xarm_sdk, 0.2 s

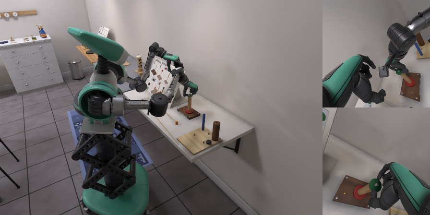R 578 145 148, -1 4 -100, 96 28 0, 20, tips 17 22 107, 17 69 108, 6 45 63, -10 43 56, -22 42 51. L 497 223 307, 31 -8 -95, -86 40 -31, 43, tips 15 -7 120, 15 -87 121, 6 -43 75, -10 -40 66, -21 -39 60. Base. Camera 295 -1117 840, 5 85 -52, 100 -9 -4
right.set_servo_cartesian([578.0, 145.4, 148.5, -179.9, -2.4, 106.1])
right.set_gripper_position(177)
right.move_thumb(16.9, 22.4, 106.9)
right.move_index(16.9, 69.4, 107.7)
right.move_middle(6.4, 45.4, 62.6)
right.move_ring(-9.9, 42.9, 55.7)
right.move_little(-21.8, 41.5, 50.8)
left.set_servo_cartesian([497.1, 223.3, 307.0, -161.8, 3.1, -113.6])
left.set_gripper_position(385)
left.move_thumb(15.4, -6.8, 120.2)
left.move_index(15.3, -87.0, 120.6)
left.move_middle(6.3, -43.5, 74.8)
left.move_ring(-9.8, -40.2, 66.0)
left.move_little(-20.7, -39.0, 59.6)
base.move(0.0, 0.0, 0.0)

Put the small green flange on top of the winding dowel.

right.set_servo_cartesian([578.2, 145.5, 147.0, -179.9, -2.4, 106.1])
right.set_gripper_position(42)
right.move_thumb(17.3, 27.9, 105.1)
right.move_index(18.0, 62.6, 105.3)
right.move_middle(6.4, 45.4, 62.5)
right.move_ring(-10.0, 43.2, 55.6)
right.move_little(-21.5, 41.5, 50.8)
left.set_servo_cartesian([497.1, 223.1, 307.0, -161.8, 3.1, -113.6])
left.set_gripper_position(389)
left.move_thumb(15.7, -6.4, 119.9)
left.move_index(15.3, -87.9, 120.7)
left.move_middle(6.1, -43.5, 75.2)
left.move_ring(-9.9, -39.7, 66.1)
left.move_little(-20.3, -39.0, 59.7)
base.move(0.0, -0.1, 0.0)
